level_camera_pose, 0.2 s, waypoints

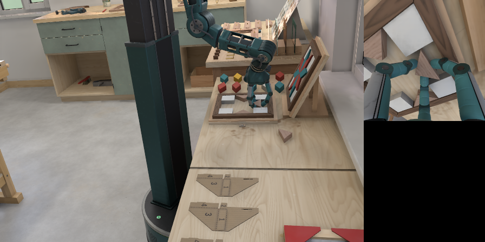R 241 604 1356, 0 100 0, 32 0 -95, 28, tips 0 -23 151, 19 11 152, -19 11 152. Base. Camera 635, -5 43 90, 99 11 0
R560651589500600500532500405028t500500500i500500500m500500500 B500500500

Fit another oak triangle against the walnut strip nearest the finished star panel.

R560651589500600500532500405014t500502499i497498499m503498499
